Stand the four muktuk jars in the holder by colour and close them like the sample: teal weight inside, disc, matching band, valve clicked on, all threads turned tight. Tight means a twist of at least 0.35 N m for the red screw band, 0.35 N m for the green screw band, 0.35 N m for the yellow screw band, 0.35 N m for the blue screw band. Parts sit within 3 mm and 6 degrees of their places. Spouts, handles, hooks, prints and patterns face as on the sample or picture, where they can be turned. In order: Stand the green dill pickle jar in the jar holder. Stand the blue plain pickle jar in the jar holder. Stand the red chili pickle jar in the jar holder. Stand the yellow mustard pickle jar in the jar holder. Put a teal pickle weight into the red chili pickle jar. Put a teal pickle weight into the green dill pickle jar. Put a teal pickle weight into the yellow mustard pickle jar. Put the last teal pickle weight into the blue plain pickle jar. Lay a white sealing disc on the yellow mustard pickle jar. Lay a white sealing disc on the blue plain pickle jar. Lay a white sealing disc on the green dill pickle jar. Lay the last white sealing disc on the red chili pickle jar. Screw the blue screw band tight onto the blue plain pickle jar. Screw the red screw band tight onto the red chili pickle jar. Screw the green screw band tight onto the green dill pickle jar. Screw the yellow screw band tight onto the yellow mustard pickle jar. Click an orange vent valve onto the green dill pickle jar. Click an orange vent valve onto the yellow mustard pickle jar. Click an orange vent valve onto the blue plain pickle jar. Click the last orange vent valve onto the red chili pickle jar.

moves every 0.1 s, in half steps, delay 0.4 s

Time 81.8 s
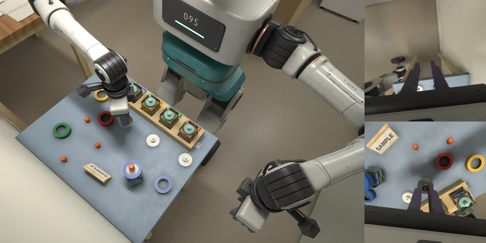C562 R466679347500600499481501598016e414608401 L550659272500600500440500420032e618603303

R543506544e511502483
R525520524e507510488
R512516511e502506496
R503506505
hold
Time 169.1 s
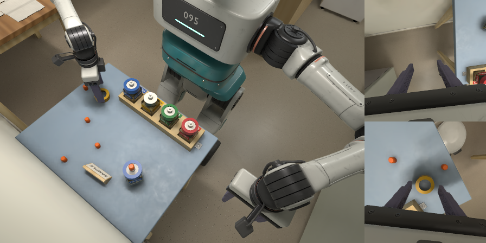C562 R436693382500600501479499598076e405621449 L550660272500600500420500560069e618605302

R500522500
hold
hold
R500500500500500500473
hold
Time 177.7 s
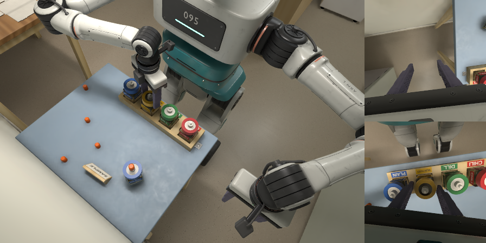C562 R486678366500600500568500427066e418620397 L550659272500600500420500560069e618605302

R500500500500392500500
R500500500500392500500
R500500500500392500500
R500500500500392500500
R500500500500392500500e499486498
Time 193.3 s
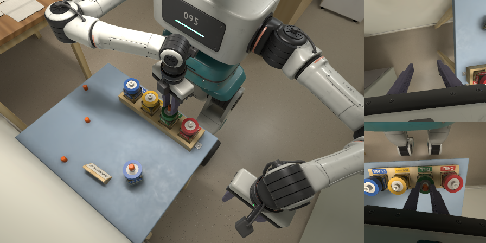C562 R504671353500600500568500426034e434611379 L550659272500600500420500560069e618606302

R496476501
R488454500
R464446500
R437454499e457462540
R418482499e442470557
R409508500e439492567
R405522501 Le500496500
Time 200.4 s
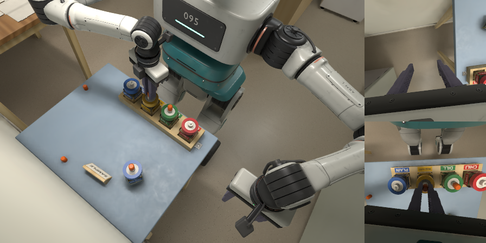C562 R486671366500600499568500426016e417612396 L550659273500600500420500560069e618606302

R500502500
R500500500
hold
hold
hold
R500500500500500500519
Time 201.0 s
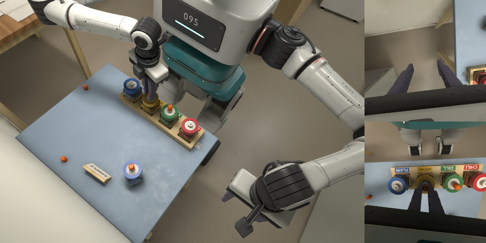C562 R486672366500600500568500426016e417612396 L550660272500600500420500560069e618606302

hold
hold
hold
hold
hold
R500474500
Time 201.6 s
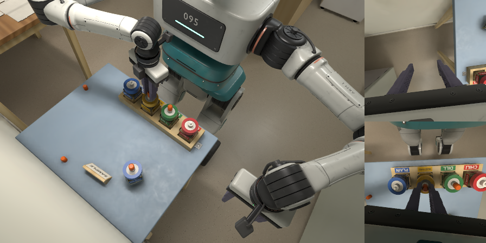C562 R486672366500600500568500426032e417612396 L550659272500600500420500560069e618606302

R494448502
R471440510
R446450519
R427484527
R417522531
R413544531
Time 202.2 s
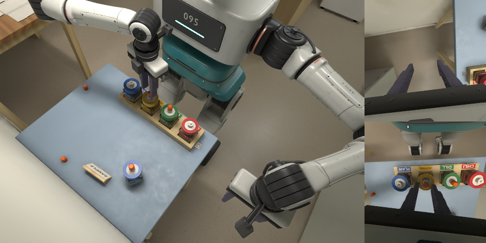C562 R484664367500600500568500426035e417609396 L550660272500600500420500560069e618606302

R413548531
R414546530
R414546530
R414548530
R414548530e503504592
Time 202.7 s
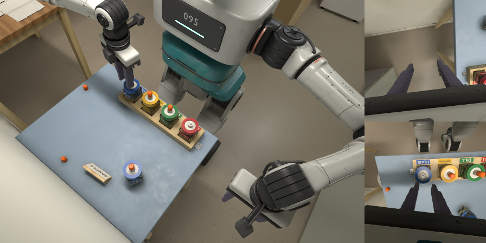C562 R463666374500600500568500426035e407610419 L550659272500600500420500560069e618606302

R414546530
R414546530
R419548529
R424546526
R442542521
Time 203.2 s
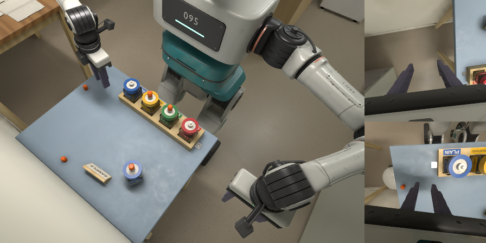C562 R439679383500600500568500426035e404616447 L550659272500600500420500560069e618606302

R463534513
R482518505
hold
R500500500
hold
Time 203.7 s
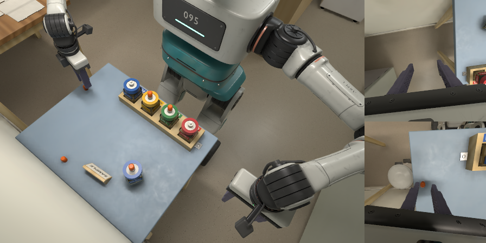C562 R420691390500600500568500426035e407616463 L550659273500600500420500560069e618606302

R502502499
R502516499
R502532499
R502534499
R500528500
R500516500
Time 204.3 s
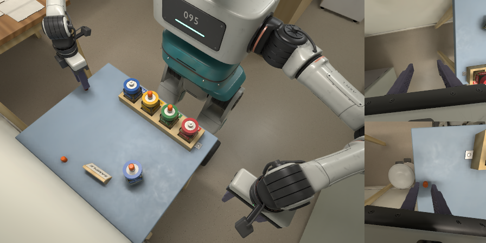C562 R418693390500600500568500426035e407617464 L550659272500600500420500560069e618605302

hold
hold
R500500500499500498465
hold
hold
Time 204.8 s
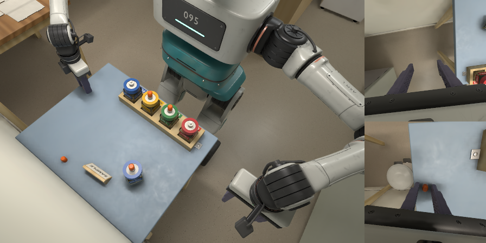C562 R419700390500600500568500426035e407619463 L550659272500600500420500560069e618605302

hold
hold
hold
hold
hold
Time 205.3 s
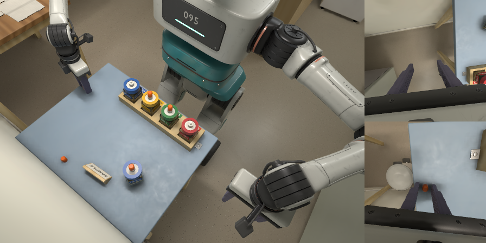C562 R419700390500600500568499426024e407619463 L550659272500600500420500560069e618605302

R509476499
R521454496
R542442491
R562438485
R574442485
R578446484e488490446
R582448482
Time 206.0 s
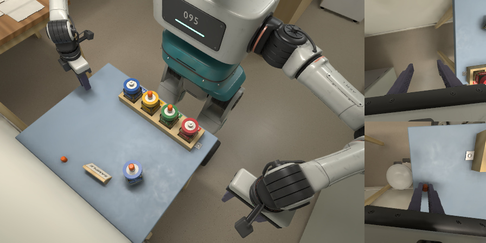C562 R421695390500600499568499426016e407618464 L550659273500600500420500560069e618605302

R583448484
R583448484
R582450482
R582454482
R578464484
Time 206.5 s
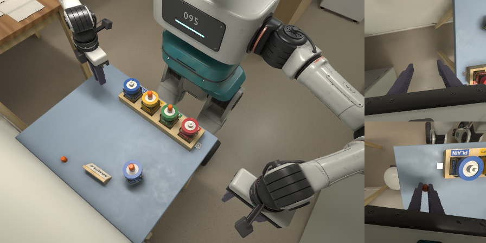C562 R441679385500600499568500426016e404616451 L550660273500600500420500560069e618606302

R559488488
R538510492
R517512496
R504504499
hold
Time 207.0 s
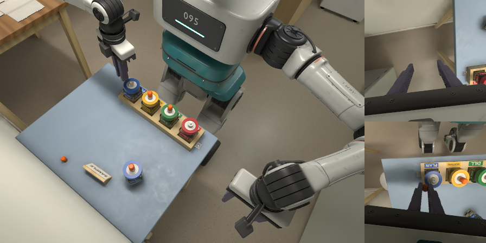C562 R463666381500600499568500426016e405612427 L550659272500600500420500560069e618606302

hold
R499504498
R499508498
R499512498
R500512500
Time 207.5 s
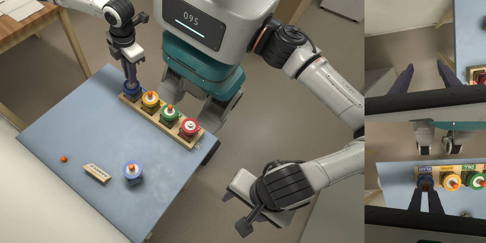C562 R468668380500600499567499426016e406613421 L550659273500600500420500560069e618606302

R500510500e502498499
R500510500
R500512500
R500514500
R500520500
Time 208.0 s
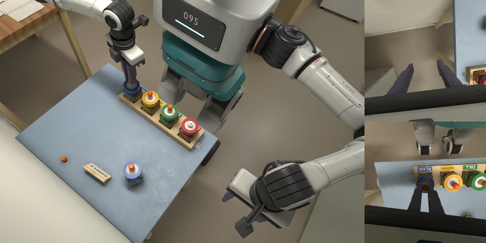C562 R468670380500600500568499426016e406614421 L550660272500600500420500560069e618606302

R500528500
hold
hold
R500514500
R500502500
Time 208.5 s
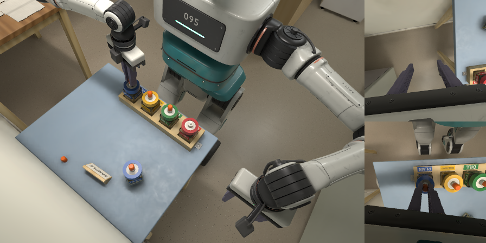C562 R468672379500600499568499426016e406614421 L550659273500600500420500560069e618606302

R500500500
hold
hold
hold
R501500502500500500519
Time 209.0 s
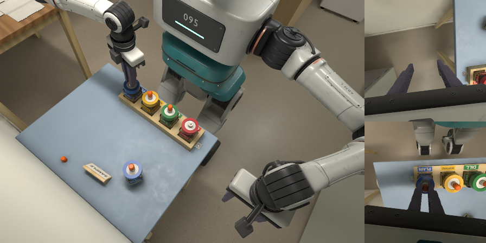C562 R468672379500600500568499426016e406614421 L550660272500600500420500560069e618607302

hold
R500500500
hold
hold
hold
R500500500501454502500
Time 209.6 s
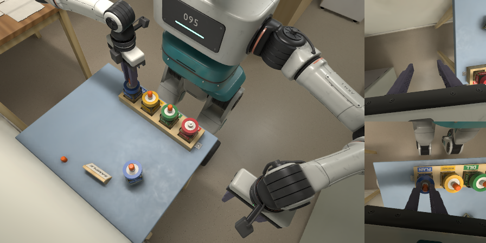C562 R468672380500600499568499426034e406614421 L550659272500600500420500560069e618607302

R500500500501408502500
R500500500500392500500
R500500500499392498500e501498504
R500500500500392500500
R500500500500392500500
R500500500500390500500
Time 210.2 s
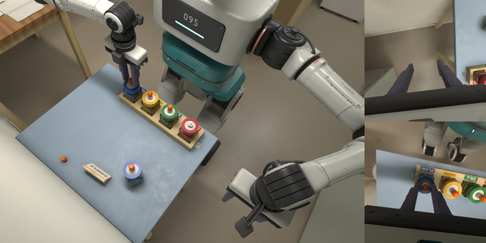C562 R468672380500600500588500453035e406615420 L550659272500600500420500560069e618607302

R500496500500398500500
R500474500500436500500
R496450493500476500500
R482440476501484502500e500458493 Le500500500
R464446457504476502500e501444494
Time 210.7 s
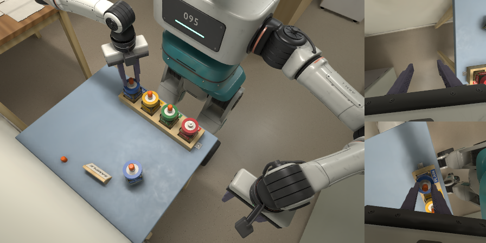C562 R468671380500600500585500552035e406615421 L550660272500600500420500560069e618606302

R449480440504468502500e503470493
R442516430502464503500e504502488
R438536428501464504500e507518481
R440542427501464504500
R440542427501462504500
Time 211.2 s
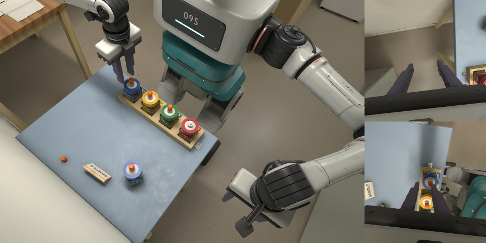C562 R464660374499600501560500580035e406606419 L550659273500600500420500560069e618606302

R440542427499462506500
R440544427499464506500
R440544427499464506500
R439544425497462507500
R439544425497462507500
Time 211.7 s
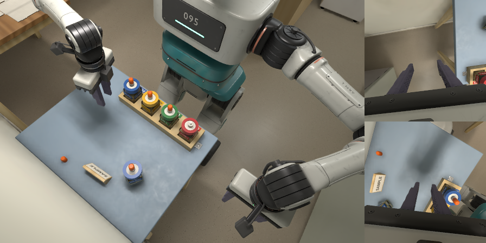C562 R448667355496600503529499596035e408610414 L550659272500600500420500560069e618606302

R440544427497464507500
R442542426497464507500
R443544428497462507500
R445546431496464505500
R458542447498472504500
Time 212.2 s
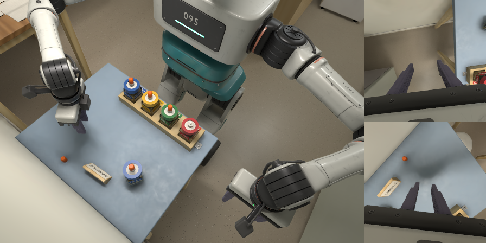C562 R431679335491600500494499600035e412614406 L550659273500600500420500560069e618606302

R472534465498482504500
R488520482497490502500
R497508495
hold
hold
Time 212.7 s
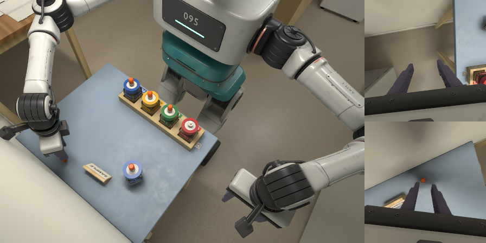C562 R416690317488599496463499593035e419618394 L550660272500600500420500560069e618606302

R500518500
R502534499
R503536501
R500528500
R500516500
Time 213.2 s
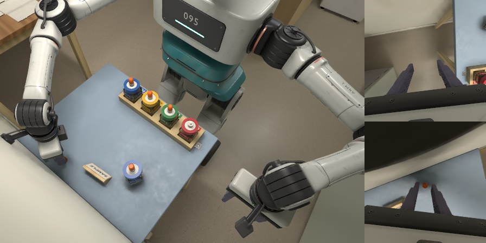C562 R415692315488599494459500591035e420619393 L550659272500600500420500560069e618606302

hold
hold
R500500500500500500465
hold
hold
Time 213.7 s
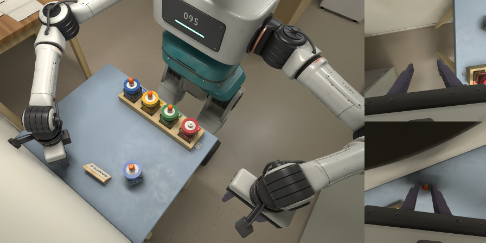C562 R415700315487599494459500591035e421623393 L550659272500600500420500560069e618606302

hold
hold
hold
hold
hold
R519482504
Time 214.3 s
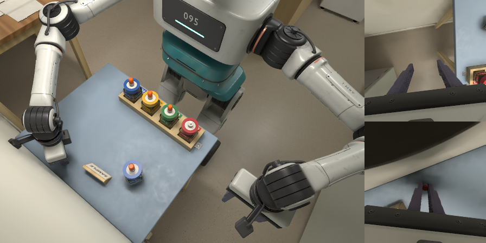C562 R415700315487599494459500591016e421623393 L550659272500600500420500560069e618606302

R543466510
R566460516
R585462523
R596466526
R597466524
R599468523
R599468523
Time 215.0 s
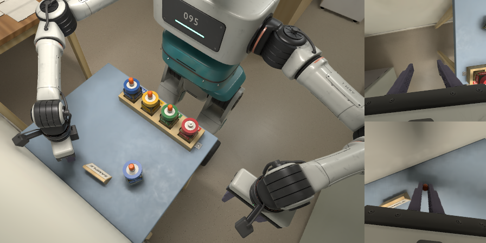C562 R424694317487599494459500591016e420620395 L550659273500600500420500560069e618606302

R597468524
R597468524
R597470524
R597468524
R599468523
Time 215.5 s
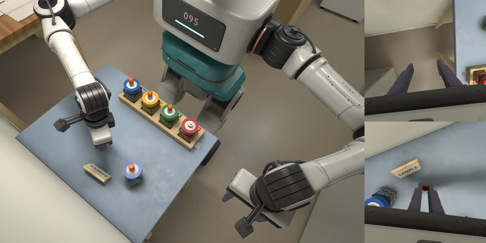C562 R450685323487599494459500591016e421617392 L550660272500600500420500560069e618606302

R599468523
R596468523
R597468524e555458459 Le501500502
R597468524e563452461
R597470524e567464463 Le500496500
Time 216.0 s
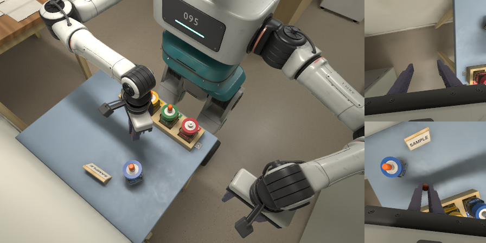C562 R478676330487599494459500591016e429613383 L550659273500600500420500560069e618606302

R596474523e572458467
R591482522e571462473
R569504517
R543518510
R519518504
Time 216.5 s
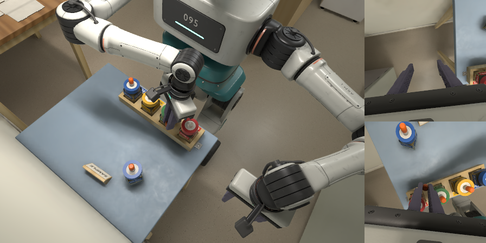C562 R505667337487599494459500591016e445604372 L550659272500600500420500560069e618606302

R506506501500500500500
R500500500
hold
hold
R500504500
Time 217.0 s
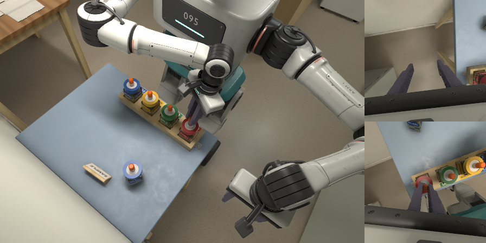C562 R521668340487599494459500591016e458600367 L550660273500600500420500560069e618606302

R500508500
R500510500
R500510500
R500510500
R500514500
R500520500
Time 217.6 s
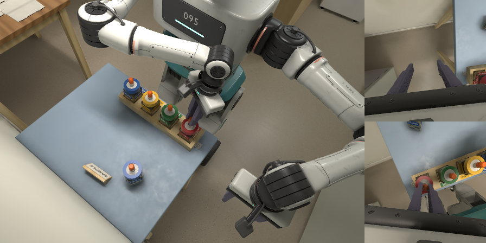C562 R521668340487599494459500591016e458601367 L550659272500600500420500560069e618606302

R500528500
R500534500
R500542500
hold
hold
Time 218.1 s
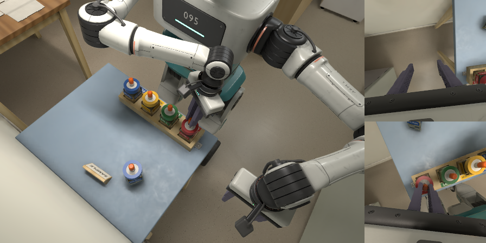C562 R521669340487599494459500591016e458601367 L550659273500600500420500560069e618606302

R500530500
R500518500
R500516500
hold
hold
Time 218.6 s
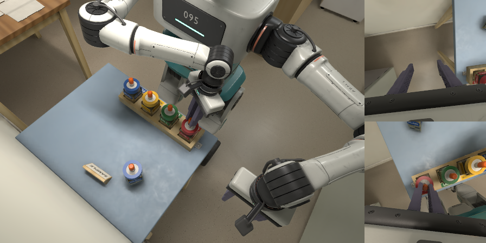C562 R521669340487599493459501591016e458601367 L550659273500600500420500560069e618606302

hold
R500508500
R500502500
R500496500
R500490500
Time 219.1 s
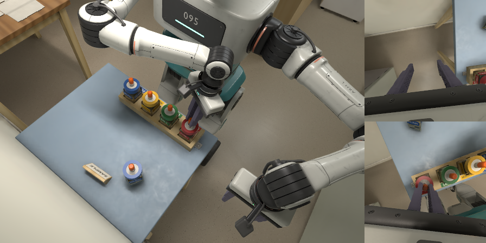C562 R521669340487599494459500591016e458601367 L550659273500600500420500560069e618606302

hold
hold
hold
R500502500
R500506500
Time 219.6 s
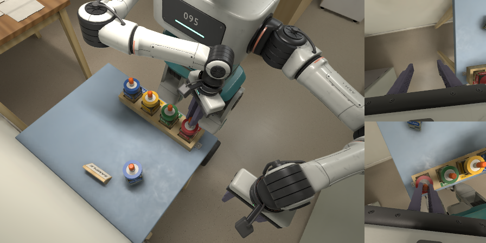C562 R521668340487599494459500591016e458601367 L550659273500600500420500560069e618606302

R499510498
R500512500
R500510500
R500512500
R500520500
R500528500
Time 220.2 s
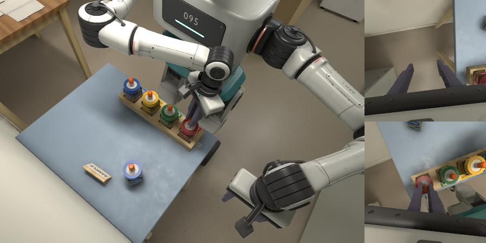C562 R521669340487599494459500591016e458601367 L550659272500600500420500560069e618606302

R500534500
R500540500
R500542500
hold
R500530500
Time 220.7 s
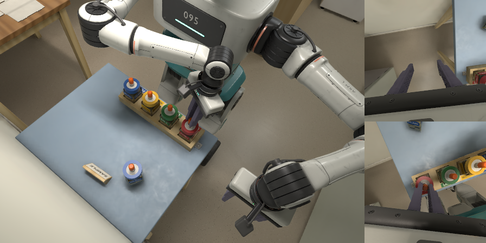C562 R521669340487599493459501591016e458601367 L550659273500600500420500560069e618606302

R500518500
R500516500
hold
hold
hold
R500508500
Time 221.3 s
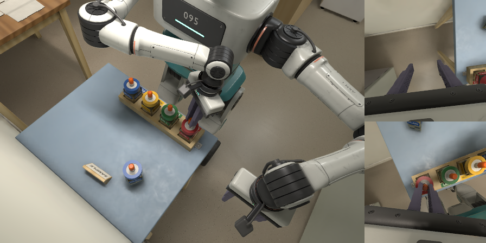C562 R521669340487599494459500591016e458601367 L550660273500600500420500560069e618606302

R500502500
R500496500
R500490500
hold
R500498500
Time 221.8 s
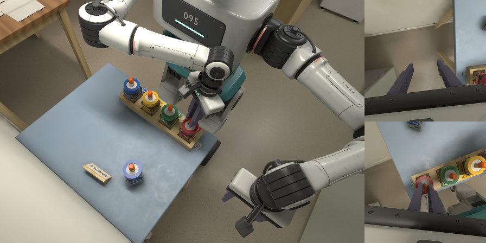C562 R521669340487599494459500591016e458601367 L550659273500600500420500560069e618606302

hold
hold
R500504500
R500508500
R501510502
R503510501
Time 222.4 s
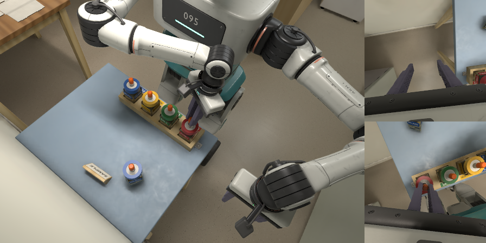C562 R521668340487599494459500591016e458600367 L550659272500600500420500560069e618606302

R502510499
R500514500
R500520500
R500528500
R500536500
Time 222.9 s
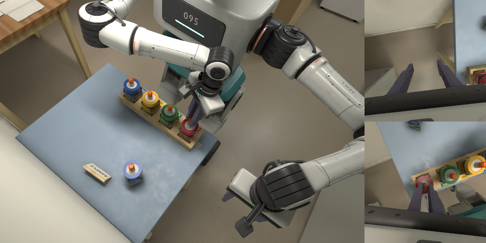C562 R521669340487599494459500591016e458601367 L550659273500600500420500560069e618606302

R500542500
R500544500
R500542500
R500530500
R500520500
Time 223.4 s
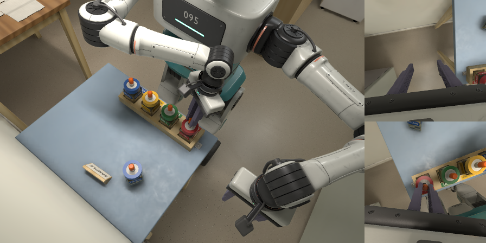C562 R521669340487599493459501591016e458601367 L550659273500600500420500560069e618606302

R500516500
hold
hold
hold
R500510500
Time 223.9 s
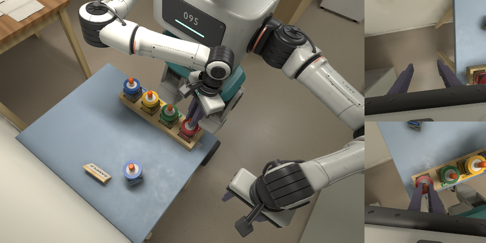C562 R521669340487599494459500591016e458601367 L550660273500600500420500560069e618606302

R500502500
R500496500
R500492500
R500492500
hold
hold
